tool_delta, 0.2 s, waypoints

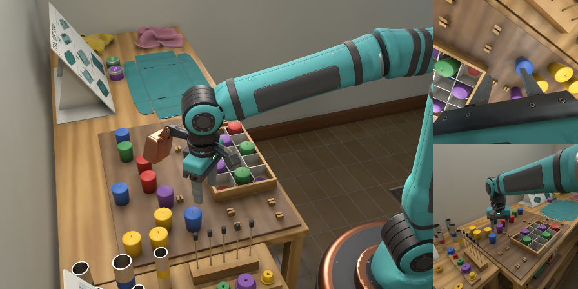R -36 725 787, 0 100 1, -46 1 -89, 57. Camera 827, -1 60 80, 100 1 0

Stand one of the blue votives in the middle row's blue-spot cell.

R491543501499500500500
